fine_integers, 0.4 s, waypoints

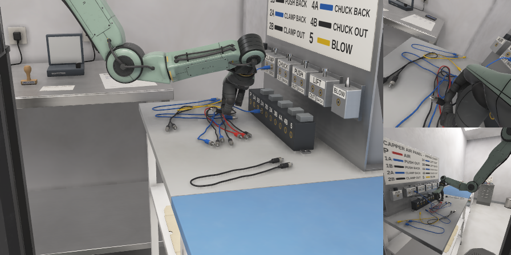R 566 28 54, -21 5 -98, 24 97 0, 0, tips 20 44 129, 25 60 131, 8 53 80, -13 51 71. Base. Camera 219 -1326 477, 17 93 -32, 98 -18 -1
56643,2798,5425,-3492,-29056,-407,0,2003,4374,12933,2536,6029,13090,839,5274,7987,-1331,5073,7081,0,0,0

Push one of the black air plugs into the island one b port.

57411,2524,6295,-10135,-27583,-1074,8,2304,5574,12333,2784,4927,12338,838,5395,7658,-1330,5114,6883,-7,0,4
